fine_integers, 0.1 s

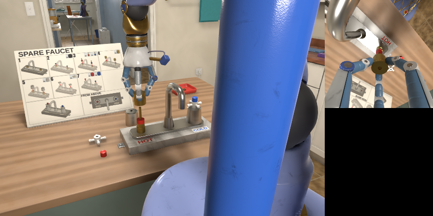R 516 64 1016, 0 -1 -100, -20 98 -1, 32, tips 0 -22 146, 22 13 146, -21 12 147. Base. Camera -179 263 1290, 85 -34 -41, -37 -93 -1
51565,6353,101562,-3083,31235,-140,3187,0,-2240,14609,2206,1295,14613,-2066,1187,14660,0,0,0

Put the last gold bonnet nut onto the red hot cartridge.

51592,6272,100138,-3075,31151,-3,1730,0,-1066,14125,546,486,13834,-369,205,13869,0,-2,0
